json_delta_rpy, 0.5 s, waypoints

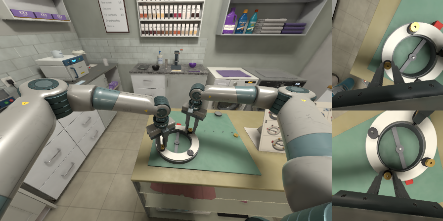R 572 -297 908, 0 0 -100, 78 63 0, 37. L 497 -95 907, 1 0 -100, 29 -96 0, 25. Base. Camera 141 -24 1417, 78 -21 -60, -26 -97 0

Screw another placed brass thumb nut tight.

{"right": {"position": {"x": -0.3, "y": -0.2, "z": -0.7}, "rotation": {"roll": 0.2, "pitch": -0.1, "yaw": 72.6}}, "left": {"position": {"x": -1.3, "y": -0.9, "z": 0.0}, "rotation": {"roll": -0.1, "pitch": 0.4, "yaw": -72.5}, "grip": 0.00}, "base": {"forward": 0.0, "left": -0.1, "turn_left": 0.0}}
